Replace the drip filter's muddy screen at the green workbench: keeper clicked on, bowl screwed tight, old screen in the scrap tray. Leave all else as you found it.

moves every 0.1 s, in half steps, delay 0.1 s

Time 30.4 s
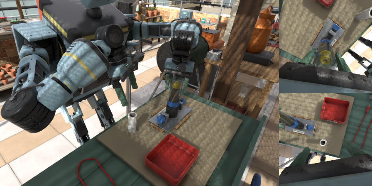C533 R495594387532595492475500403110e430579345 L544605419501600501409501542064e562557493

L500500500500602500500
L500500500500602500500e500502500
L500502500500602500500
L500500500500602500500
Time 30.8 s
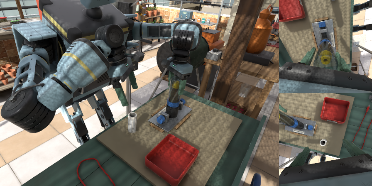C533 R495593387532595492475500403110e430579345 L544605419501600501474500596064e562558493

L500502500501600502500
L500500500500594500500
L500500500500560500500
L500500500
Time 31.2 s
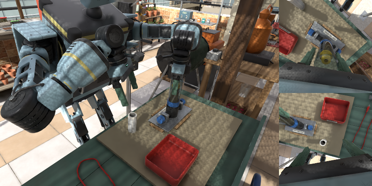C533 R495594387532595492475500403110e430579345 L544605419501600500537499593064e563560493

hold
L500500500500500500460
L500500500500500500460
L500500500500500500460
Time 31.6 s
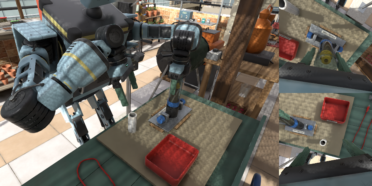C533 R495594387532595492475500403110e430579345 L544605419501600501546499589059e563560492

L499500498500500500490
L499500498500492500490
L499498498500456500490e499492498
L499498498500416500500
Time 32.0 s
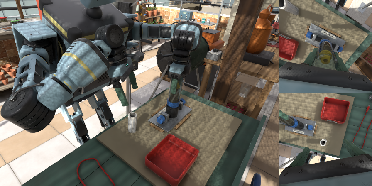C533 R495594387532595492475500403110e430579345 L544605419501600501544499590053e563560493

L499498498500398500500
L499496498500394500500
L498496496500394500500e498486501
L498496496500394500500
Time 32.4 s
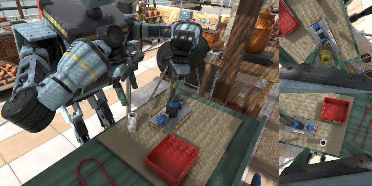C533 R495594387532595492475500403110e430579345 L544605419501600501477499597053e563559493

L498494496500394500500
L498494496500394500500
L498494496500392500500
L498494496500392500500
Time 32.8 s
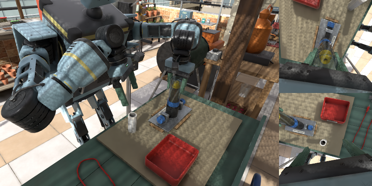C533 R495594387531595492475500403110e430579345 L544605419501600501410500543053e562557493

L498494496500394500500
L498494496500394500500e497484499
L498494496500394500500
L498494496500394500500
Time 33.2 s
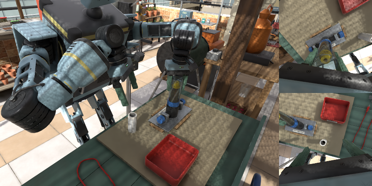C533 R495594387531595492475500403110e430579345 L544605419501600501403501475053e562555493

L498494496500394500500
L498494496500394500500
L498494496500394500500
L498494496500392500500e496480500
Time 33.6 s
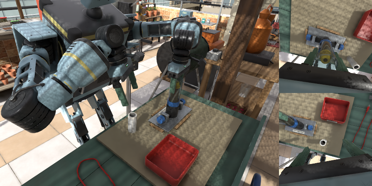C533 R495594387531595492475500403110e430579345 L544605419501600501449501414053e562554493

L498494496500392500500
L498494496500394500500
L498494496500394500500
L498494496500402500500
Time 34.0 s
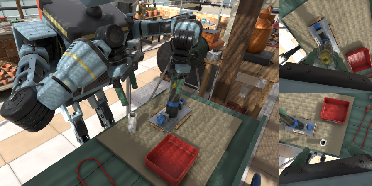C533 R495594387531595492475500403110e430579345 L544605419501600501526500404053e561551494

L497498499500438500500
hold
hold
hold
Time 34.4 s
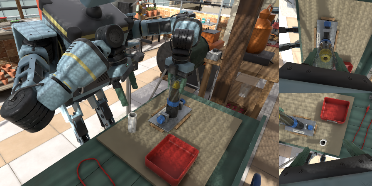C533 R495594387531595492475500403110e430579345 L544604419502600501568500426053e561549493

L500474500
L500448500498506501500
L500428500498518501500
L500420500500530500500
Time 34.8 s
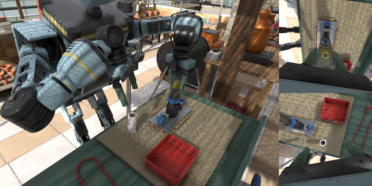C533 R495594387532595492475500403110e430579345 L544599419501600500566500425053e561547494

L500416500502534499500
L501416502502536499500
L501420506500536500500
L500430515500536500500e489466509
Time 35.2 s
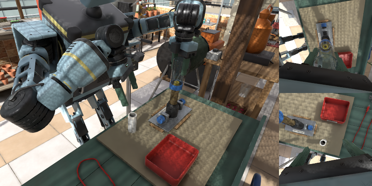C533 R495594387532595492475500403110e430579345 L544581419501600501546500411053e558540493

L505454537500534500500e495462537
R503500501500498500460 L510480561500534500500e508478562
R517506508499492498460e502492499 L512496576500536500500
R531520517500484496460e502488499 L513512578500536500500
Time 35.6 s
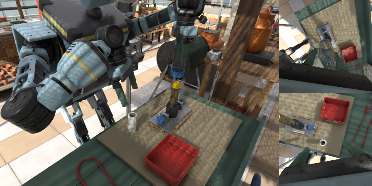C533 R495593387532594492475500403104e430579345 L545570426501600500521500402053e558533500

R546530521501476493460e504486500 L513526573501534502500
R556534523500470491460e511496504 L510536568503534501500
R560536528500468491460e522514510 L508550562502536499500
R563536529500466491460 L508558558500536500500
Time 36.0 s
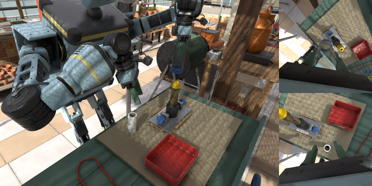C533 R505599391537593498492501400047e432577345 L547575443501600501494501400053e562539516

R563538529500466491468 L509562555500534500500
R561538530502468490500 L508562549500534500500
R559538529502468490500 L506566543500534500500
R556540528500468491500 L505568535500534500500e503534540
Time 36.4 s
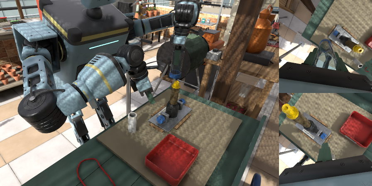C533 R519607398542590509517501401000e438583349 L549589455501600501468501405053e564548528

R549538526500472491500e513514510 L505572526500536500500e499530533
R539538524501478493500e518522516 L504574518500536500500
R529538522500488496500 L501576513500534500500
R524542520 L501572506500530500500
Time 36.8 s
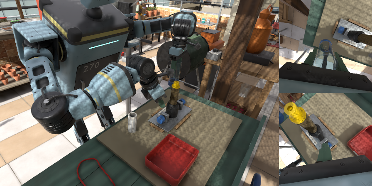C533 R530616404544588518537500407000e443588352 L550605461501600501443501418053e564556536

R521538517 L501560502500518500500
R513534514500500500500 L500546500500508500500
R506518508 L500526500
R501506502
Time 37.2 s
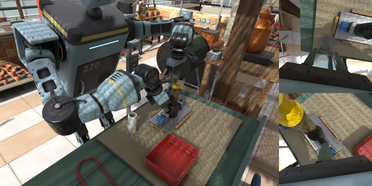C533 R534624407545587519539500408000e446593356 L550618462501600501431501427053e565562537

R500500500
hold
L500500500
R500506500 L499510498
R500512500 L499522498
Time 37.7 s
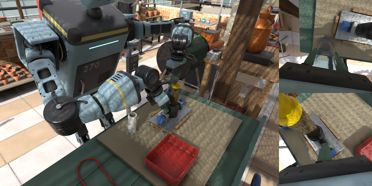C533 R534626408545587519539500408000e446594356 L550620462501600501431501427053e565563537

R500516500 L500520500
R500514500 L500510500
R500520500 L500504500
R500524500 L502504499500500500519
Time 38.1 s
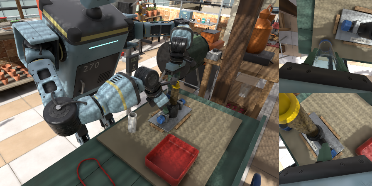C533 R534627408546587519539500408000e446594356 L550623462501600501431501427053e565564537

R500526500
hold
hold
hold
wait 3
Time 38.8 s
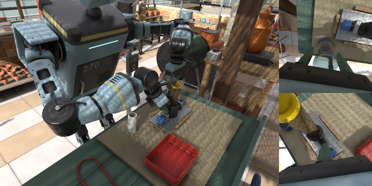C533 R534627408546587519539500408000e446595356 L550624462501600501431501427072e565565537

L505500498
hold
hold
hold
L502474499
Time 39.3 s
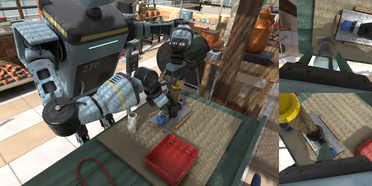C533 R534627408546587519539500408000e446595356 L550623462501600501431501427072e565565537

L502446499500502500500e497470499
L503420497494512496500
L503408492489524494478
L503412472486528493500
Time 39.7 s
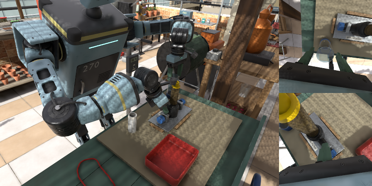C533 R534627408546587519539500408000e446594356 L550610461503600497427500432071e565560538

L504424444485528491500
L504440420485528491500
L502452405486528493500
L502458401486528493500e504472426
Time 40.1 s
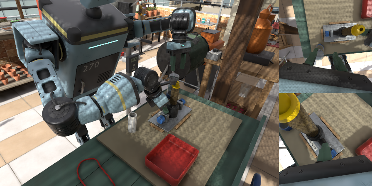C533 R534627408546586519539500408000e446595356 L550594448507599485414499449050e565554532

L502460401485528491500
L491470401485528491500
L478484407485526491500
L473500429489522494500
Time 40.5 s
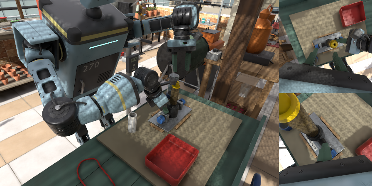C533 R534627408546587519539500408000e446595356 L549587427509596473405500469050e565549516

L475510454491516495500
L486508478
L497504493498502501500
hold
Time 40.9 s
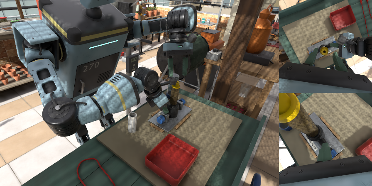C533 R534627408546587519539500408000e446595356 L544588418509594468402502478050e564550507

hold
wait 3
L504504500
hold
L502502499
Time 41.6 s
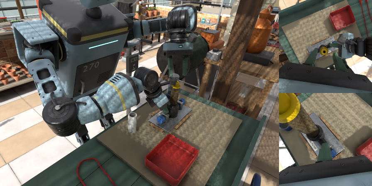C533 R534627408546587519539500408000e446595356 L544588418508594468402501478050e565550508

hold
hold
L504524498500500500492
L504546498
L505550498
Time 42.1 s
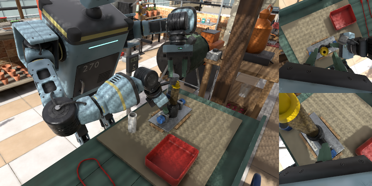C533 R534627408546586519539500408000e446595356 L544591418508594468402501478042e565551508

L504538498
L502522499e501504502
L502510499e501496506
L504504498
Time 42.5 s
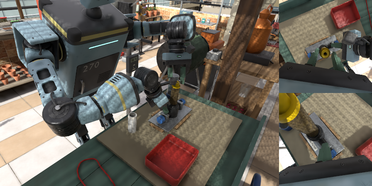C533 R534627408546587519539500408000e446594356 L544598418508594467402501478042e565554508

hold
hold
L502500499500500500460
L502500499500500500460
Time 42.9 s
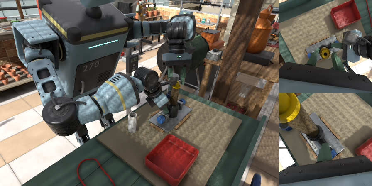C533 R534627408546587519539500408000e445594356 L544598418508594468402501478042e565554508

L502502499500500500460
hold
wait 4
L502494499
L502484499
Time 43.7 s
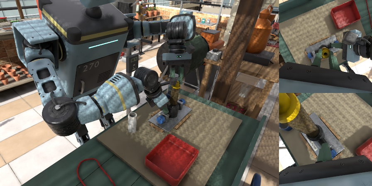C533 R534627408546587519539500408000e445594356 L544598418509594467402501478023e565554508

L502474499
L502466499
L502472499
L504470498
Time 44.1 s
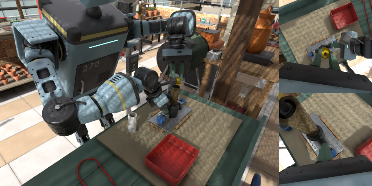C533 R534627408546587519539500408000e445594356 L544593418509594467402501478023e565552508

L504480498
hold
hold
hold
R498506495501506506500 L520500520500494500500
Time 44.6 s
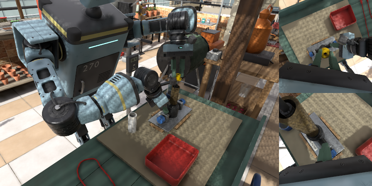C533 R534627408546587519539500408000e445594356 L544589418509594467402501478023e565550508

R493480488499512507540 L540498541500490500500
R492444486499516507540 L556494563500486500500
R491416491498520505540 L562494575501482502500
R497408497499522507537 L566494580501480502500e498504584
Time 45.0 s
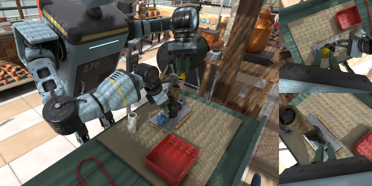C533 R533621406544588516532501405020e447591356 L552588426511594468404501472023e566551517

R503408503499524507500 L569496581502480499500
R513414514499524507500 L568494579502480499500
R523422527499526507500 L566494576503482501500
R537446543499526507500 L554496562503486501500
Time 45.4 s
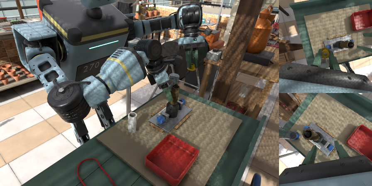C533 R534601407542590507515501401057e454579358 L566587444515594470410501457023e564553535

R546472554499524507500 L537498543500490500500
R541490548500518504500 L519500522500494500500
R530496533499512503500
R515502515
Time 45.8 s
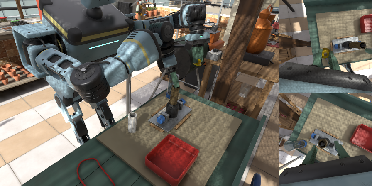C533 R542593417538593500498501400057e467570370 L575586454517595472413501450023e562555543

R504502505
hold
hold
hold
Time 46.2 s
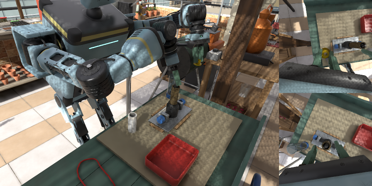C533 R544593419537593499495500400057e469569373 L575586454517595472413501450023e562555543

hold
hold
L497500499
hold
L500500500
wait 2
R502518499500500500492
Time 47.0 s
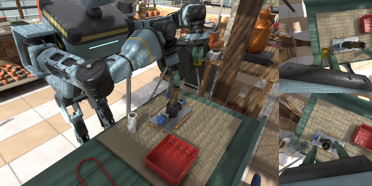C533 R544593419537593499495500400057e469569372 L575586454517595472413501450023e562555543

R503536501
R503552501
R500556500
R500548500
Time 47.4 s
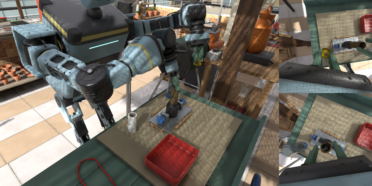C533 R545602419537593499495500400049e469573372 L575586454517595472413501450023e562555543

R500534500
R500520500
hold
R500502500
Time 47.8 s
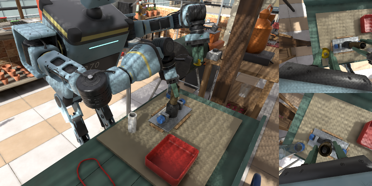C533 R545608419537593499495500400049e468578372 L575586454517595472413501450023e562555543

R500502500500500500483
hold
hold
hold
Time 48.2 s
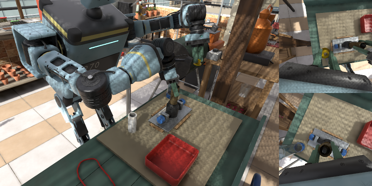C533 R545608419537593499495500400035e468578372 L575586454517595472413501450023e562555543

hold
R500500500500500500497
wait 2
R500478500
R500452500
R500422500
R498404501
R500394500
